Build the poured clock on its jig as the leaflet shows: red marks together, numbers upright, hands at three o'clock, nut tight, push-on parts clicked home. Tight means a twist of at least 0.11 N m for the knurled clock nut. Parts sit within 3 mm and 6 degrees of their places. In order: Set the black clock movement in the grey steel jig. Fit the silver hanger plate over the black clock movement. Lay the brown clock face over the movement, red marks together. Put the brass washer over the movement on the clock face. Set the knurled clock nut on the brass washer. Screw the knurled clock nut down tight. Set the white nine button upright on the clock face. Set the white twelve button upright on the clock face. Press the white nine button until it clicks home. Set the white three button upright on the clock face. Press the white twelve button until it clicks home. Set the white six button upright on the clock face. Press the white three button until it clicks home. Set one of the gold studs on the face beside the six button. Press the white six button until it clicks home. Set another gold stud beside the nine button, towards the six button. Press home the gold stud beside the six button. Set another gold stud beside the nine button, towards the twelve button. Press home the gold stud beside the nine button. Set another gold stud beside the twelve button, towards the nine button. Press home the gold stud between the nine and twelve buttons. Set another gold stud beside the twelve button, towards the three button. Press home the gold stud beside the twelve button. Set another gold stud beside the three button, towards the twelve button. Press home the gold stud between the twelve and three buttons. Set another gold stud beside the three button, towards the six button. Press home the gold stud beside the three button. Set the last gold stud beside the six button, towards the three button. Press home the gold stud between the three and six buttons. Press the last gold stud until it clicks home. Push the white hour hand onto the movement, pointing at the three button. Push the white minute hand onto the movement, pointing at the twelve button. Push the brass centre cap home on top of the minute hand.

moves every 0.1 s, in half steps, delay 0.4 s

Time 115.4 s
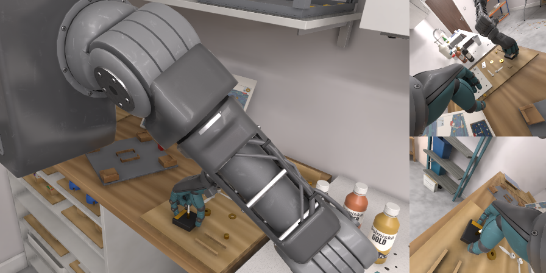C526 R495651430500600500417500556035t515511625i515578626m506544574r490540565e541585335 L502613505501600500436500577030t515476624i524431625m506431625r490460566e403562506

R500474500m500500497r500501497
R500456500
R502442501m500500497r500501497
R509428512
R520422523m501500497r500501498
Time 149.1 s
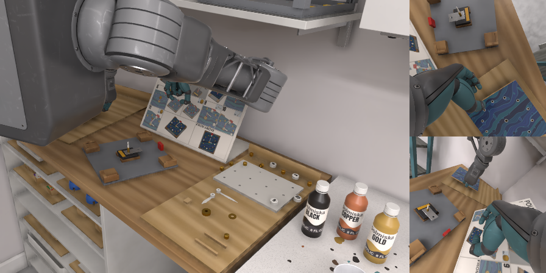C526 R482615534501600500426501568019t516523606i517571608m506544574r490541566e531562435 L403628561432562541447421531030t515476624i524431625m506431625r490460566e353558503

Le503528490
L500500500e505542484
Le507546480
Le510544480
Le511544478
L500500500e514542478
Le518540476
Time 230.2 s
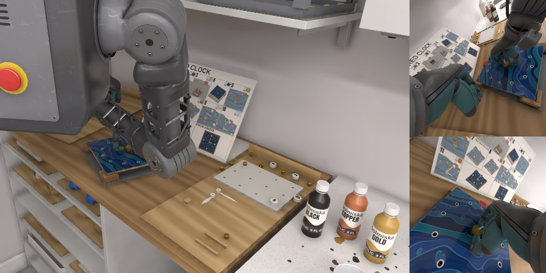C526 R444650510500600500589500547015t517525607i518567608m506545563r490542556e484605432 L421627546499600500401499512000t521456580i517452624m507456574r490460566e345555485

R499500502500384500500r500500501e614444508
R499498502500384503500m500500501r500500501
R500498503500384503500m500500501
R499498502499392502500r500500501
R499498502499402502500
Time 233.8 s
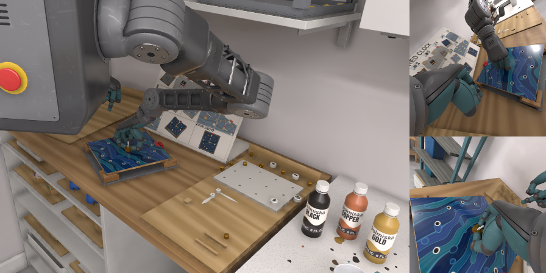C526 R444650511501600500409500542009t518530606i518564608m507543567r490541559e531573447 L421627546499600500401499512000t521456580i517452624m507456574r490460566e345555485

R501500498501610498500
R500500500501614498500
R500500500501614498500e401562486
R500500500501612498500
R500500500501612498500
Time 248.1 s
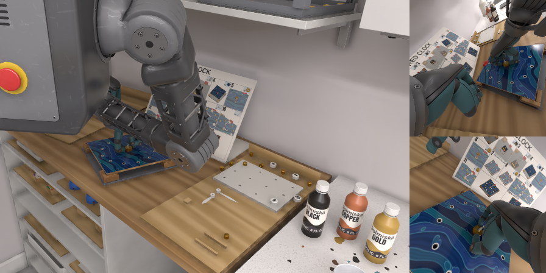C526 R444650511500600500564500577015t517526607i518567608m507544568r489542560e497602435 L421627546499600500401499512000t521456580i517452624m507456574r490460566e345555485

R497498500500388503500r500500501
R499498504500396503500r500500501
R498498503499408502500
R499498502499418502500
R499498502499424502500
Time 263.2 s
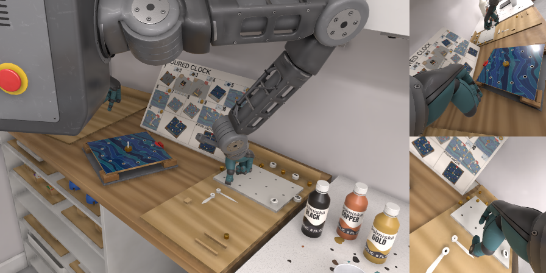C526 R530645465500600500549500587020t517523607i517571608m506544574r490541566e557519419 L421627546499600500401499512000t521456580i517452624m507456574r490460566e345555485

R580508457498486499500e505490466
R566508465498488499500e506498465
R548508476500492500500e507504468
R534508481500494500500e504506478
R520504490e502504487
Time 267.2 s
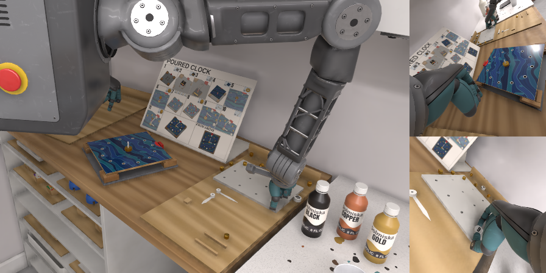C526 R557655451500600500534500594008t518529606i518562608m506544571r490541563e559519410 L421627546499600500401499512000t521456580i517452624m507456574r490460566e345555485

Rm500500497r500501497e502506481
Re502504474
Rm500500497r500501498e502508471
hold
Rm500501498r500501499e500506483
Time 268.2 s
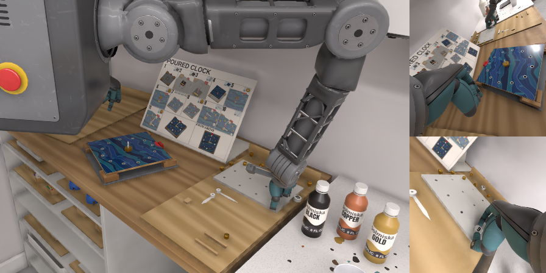C526 R557655451500600500534500594008t518530606i518562608m507544563r490542556e559521402 L421627546499600500401499512000t521456580i517452624m507456574r490460566e345555485

Re499508482
Re499508482
Re499508482
Re499508482
Re498512479
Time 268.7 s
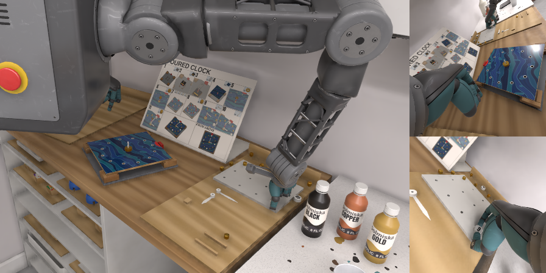C526 R557655451500600500534500594008t518530606i518562608m506545563r490543556e559523397 L421627546499600500401499512000t521456580i517452624m507456574r490460566e345554485

Re498510476
Re498510473
Re497510480
Rt498502498i501494497e498510476
R501500498e496512472
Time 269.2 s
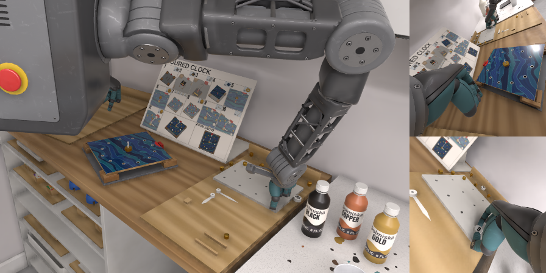C526 R557655451500600500534500594008t518530606i518562608m506545563r490543556e559525392 L421627546499600500401499512000t521456580i517452624m507456574r490460566e345555485

Re496514472
Re496514472
Re493516472 Le498502499
Re490516470
Re490518470
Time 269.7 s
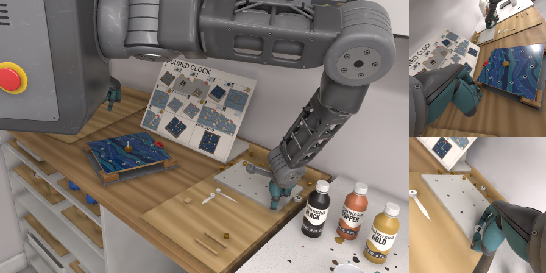C526 R557655451500600500534500594008t517530606i518562608m507545563r490543556e557528385 L421627546499600500401499512000t521456580i517452624m507456574r490460566e345554485

Re490518473
Re489520472
Re489520474
Re491514478
Re494512488
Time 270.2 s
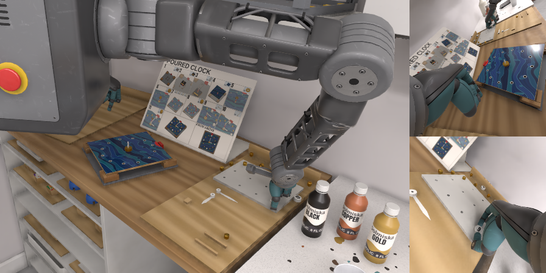C526 R557655451500600500534500594008t516530606i518562608m506545563r490543556e555532378 L421627546499600500401499512000t521456580i517452624m507456574r490460566e345555485

hold
hold
hold
R500488500 L484498508
R499474502 L466498515
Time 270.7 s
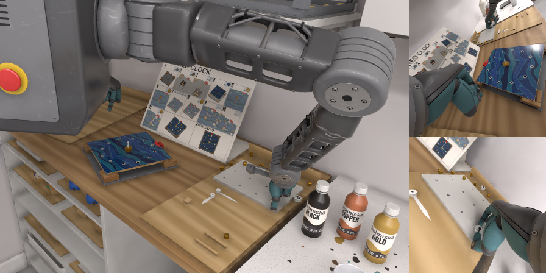C526 R557655451500600500534500594008t516530606i518562608m506545563r490543556e553535373 L421627546499600500401499512000t521456580i517452624m507456574r490460566e345555485

R492458504 L453508522
R482448511 L453520522
R458442526500504500500 L465528516
R433446542500506500500 L480526510
R413456553500506500500 L492514504
R408466556500506500500
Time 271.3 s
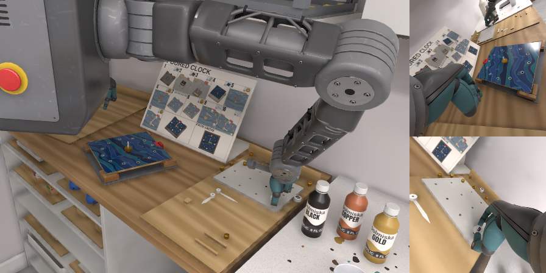C526 R557650451500600500534500594008t516530606i518562608m506545563r490543556e553532372 L415627549499600500401499512000t521456580i517452624m507456574r490460566e344555485

R406476559500506500500e522516567
R408482559500506500500e524518585
R416486552e517520588
R424490545499504502500e512522581 L500502500
R436494539499504502500e508520573
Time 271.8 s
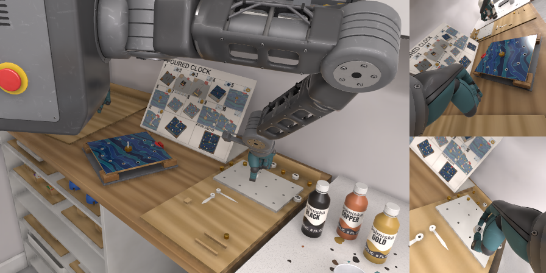C526 R540638462500600500538500592008t516530606i518562608m507545563r490543556e555528377 L410632552499600500401499512000t521456580i517452624m507456574r490460566e345557484

R444494535500504500500t500502499
R452496531
R457496528500504500500
R461498526
R459498524500502500500
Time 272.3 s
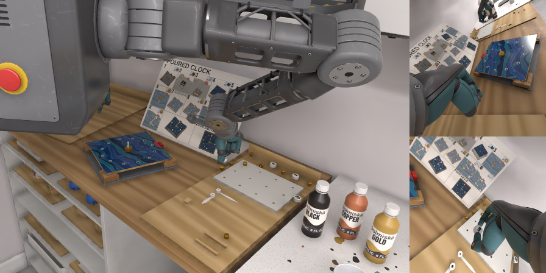C526 R519634475500600499542501591008t516530606i518562608m507545563r490543556e559533397 L410632552499600500401499512000t521456580i517452624m507456574r490460566e345558484

R462500524500502500500
R462500524500502500500
R464500521500502500500
R464498521500502500500e486508552
R466498522500504500500e486504552
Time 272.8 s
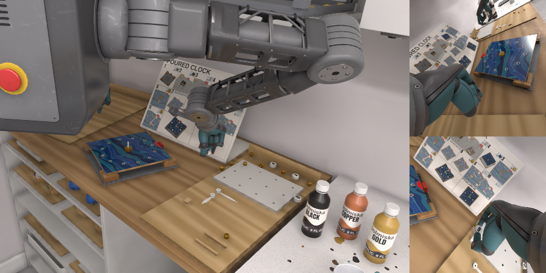C526 R508634482500600499545501589008t517530606i518562608m506545563r490543556e559536413 L410632552499600500401499512000t521456580i517452624m507456574r490460566e345558484

R465500524e481506556
R450502530500504500500
R433502540500504500500
R500498503500500500500 B500500500
L499498504
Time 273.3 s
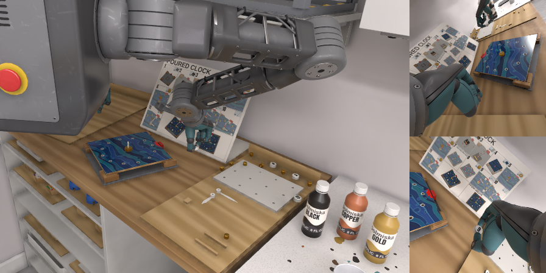C526 R499633488500600499547501588008t517530606i518562608m506545563r490543556e556539426 L410632552499600500401499512000t521456580i517452624m507456574r490460566e345558484

hold
hold
hold
hold
R500500503e501506496
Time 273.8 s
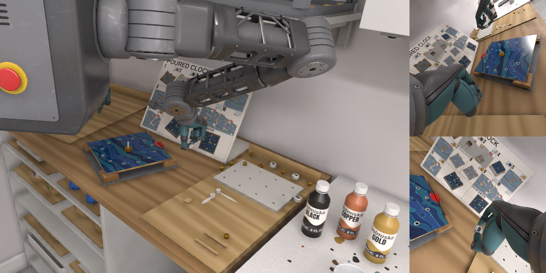C526 R495634490500600499548501587008t517530606i518562608m507545563r490543556e554540431 L410632552499600500401499512000t521456580i517452624m507456574r490460566e346557484

Re503512490
hold
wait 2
R500498500
hold
R500500500
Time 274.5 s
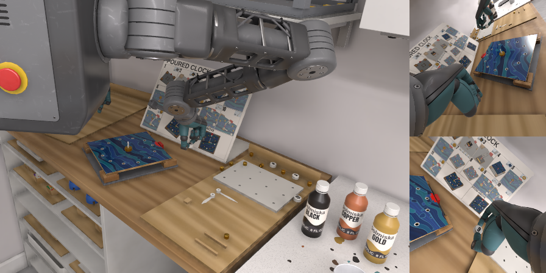C526 R495634490500600499548501588008t517530606i518562608m506545563r490543556e554541430 L410632552499600500401499512000t521456580i517452624m507456574r490460566e346557484

Re500510493
Re501518486
Re503522480
Re503522480
Re501524478
Re501522478
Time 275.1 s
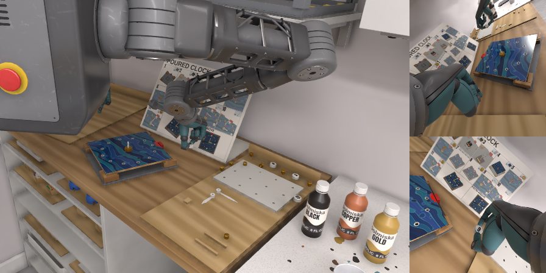C526 R495634490500600499548501588008t517530606i518562608m506545563r490543556e554542430 L410632552499600500401499512000t521456580i517452624m507456574r490460566e346557484

Re500522480
Re500522480
Re500522480
Re497524480
Re497524480
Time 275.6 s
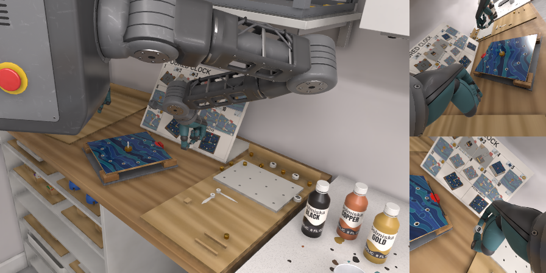C526 R495634490500600499548501588008t517530606i518562608m506545563r490543556e555548424 L410632552499600500401499512000t521456580i517452624m507456574r490460566e346557484

Re496524479
Re497524478
Re495526476
Re494528475
Re492530474
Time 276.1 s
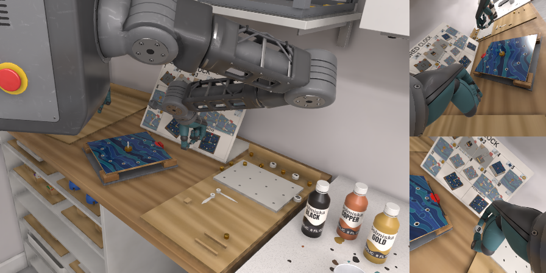C526 R495634490500600499548501588008t517530606i518562608m507545563r490543556e554553419 L410632552499600500401499512000t521456580i517452624m507456574r490460566e346557484

Re490532473
Re487536470
Re484538468
Re481542466
Re478546463
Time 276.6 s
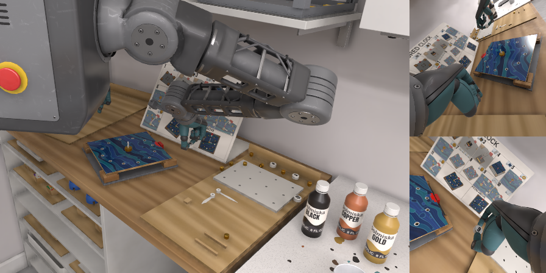C526 R495634490500600499548501588008t517530606i518562608m507545563r490543556e553560413 L410632552499600500401499512000t521456580i517452624m507456574r490460566e346557484

Re473550460
Re465552456
Re458556456
R501502498e452558454
Re445560454
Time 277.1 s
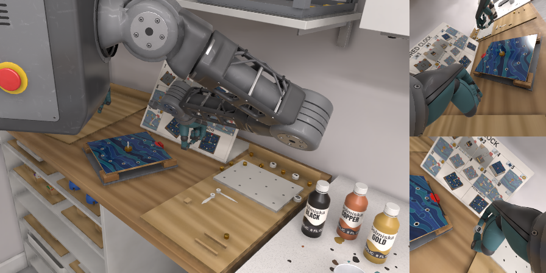C526 R495634490500600499548501588008t517530606i518562608m506545563r490543556e548570405 L410632552499600500401499512000t521456580i517452624m507456574r490460566e346558484

Re436558455
Re428556459
Re423554463
Re421550466
Re441534478
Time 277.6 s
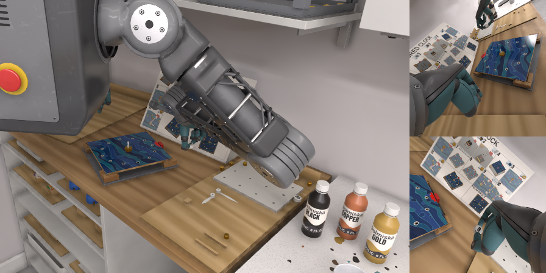C526 R496634490500600499548501588008t517530606i518562608m506545563r490543556e537585394 L410632552499600500401499512000t521456580i517452624m507456574r490460566e345558484

hold
hold
R500500500
hold
hold
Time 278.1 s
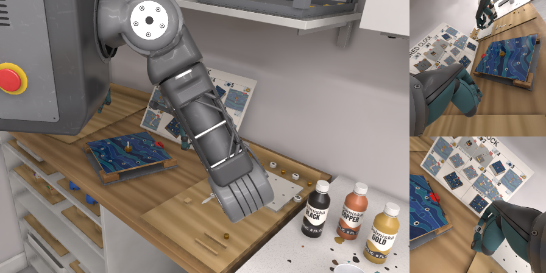C526 R495634490500600499548501588008t517530606i518562608m506545563r490543556e519597385 L410632552499600500401499512000t521456580i517452624m507456574r490460566e346558484

R492500504
R483498510
R467498520500502500500
R457500528500504500500
R442502537500504500500
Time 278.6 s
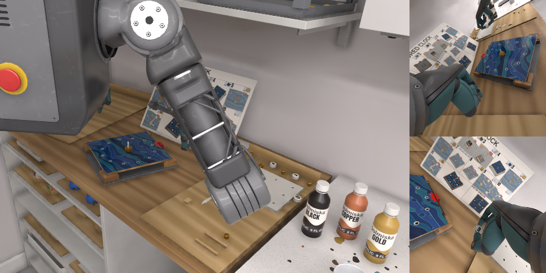C526 R495634490500600500548500588008t517530606i518562608m506545563r490543556e518597385 L410632552499600500401499512000t521456580i517452624m507456574r490460566e346558484

R429500544500504500500
R417500551500506500500
R410502553500506500500
R409506555500506500500
R408506556500506500500e434510575
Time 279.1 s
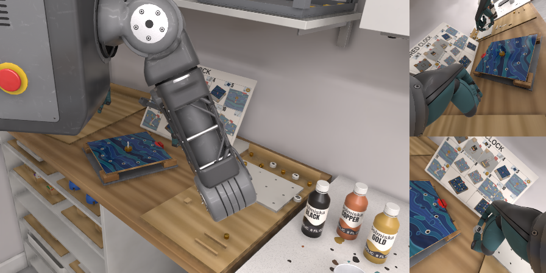C526 R487634496500600500550500587008t517530606i518562608m506545563r490543556e512602393 L410632552499600500401499512000t521456580i517452624m507456574r490460566e346558484

R408508556502506501500e457498585
R410510557502506501500e478486596
R414516555e485478601
R415520554500506500500e464480585
R421526549e444486561
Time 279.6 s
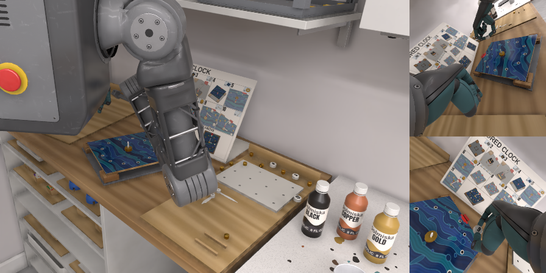C526 R464635510500600499554500584008t517530606i518562608m507545563r490543556e495608412 L410632552499600500401499512000t521456580i517452624m507456574r490460566e346557484

R429528542500504503500e438488543
R447532530
R463534522500502500500
R479532512500502500500
R487526508
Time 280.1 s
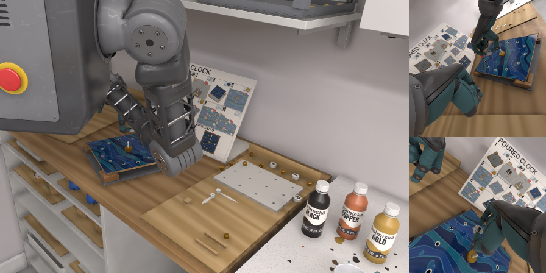C526 R442639524501600500559500581008t517530606i518562608m506545563r490543556e486604434 L410632552499600500401499512000t521456580i517452624m507456574r490460566e346558484

R496518502
hold
hold
hold
hold
